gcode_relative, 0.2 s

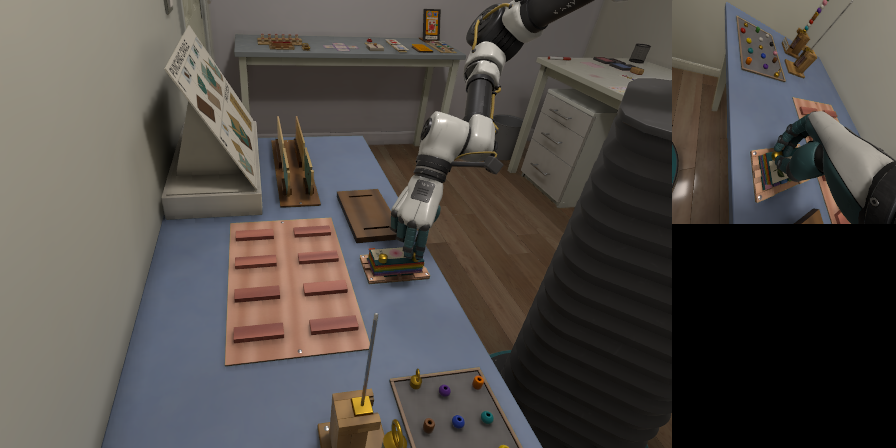R 266 -384 819, 0 0 -100, 99 14 0, 2, tips 14 39 124, 24 56 125, 6 56 124, -10 41 61, -22 40 55. Base. Camera 892 -176 1310, -70 -44 -57, -56 82 5

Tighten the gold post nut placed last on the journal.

G91 G1 X0.2 Y0.5 Z0.0 A0.1 B0.0 C-19.4 S0.0
